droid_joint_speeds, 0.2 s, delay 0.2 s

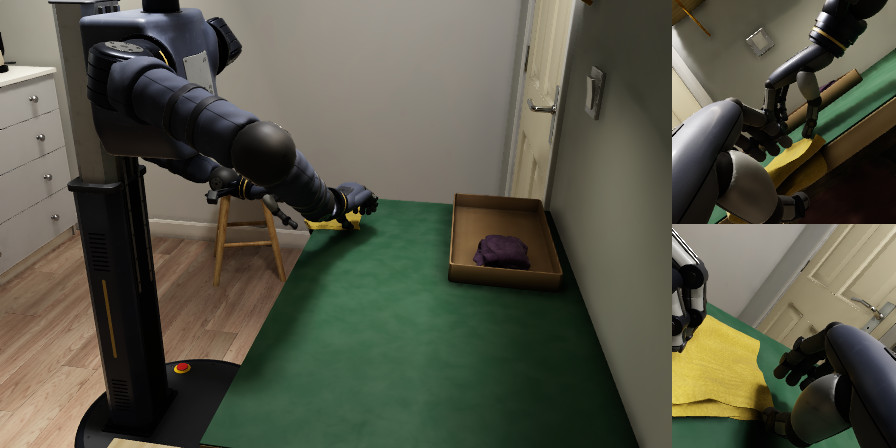R joints 77 29 -122 107 117 20 -45, 430 78 827, 18 53 -83, 26 78 56, 30, tips 15 24 124, 21 69 125, 4 69 125, -13 70 121, -27 72 109. L joints -54 3 -15 127 -5 11 -6, 303 96 813, 73 -17 -66, -65 15 -75, 46, tips 15 -16 124, 21 -77 126, 4 -77 125, -13 -78 122, -28 -80 110. Torso joints 677. Base. Camera 605 -1211 1360, -15 91 -39, 99 17 1

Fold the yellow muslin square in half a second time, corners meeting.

[0.00, 0.00, 0.00, 0.00, 0.00, 0.00, 0.00, 0.62, 0.000, 0.000, 0.000, 0.000, 0.000, 0.000, 0.000, 0.000, 0.000, 0.000, 0.000, 0.000, 0.000, 0.000, 0.000, 0.19, 0.05, 0.06, -0.25, 0.05, 0.29, 0.06, 0.40, 0.000, 0.006, 0.000, 0.000, -0.005, 0.000, 0.000, -0.005, 0.000, 0.000, 0.000, 0.000, 0.000, -0.005, 0.000, 0.000, 0.000, 0.000, 0.00]
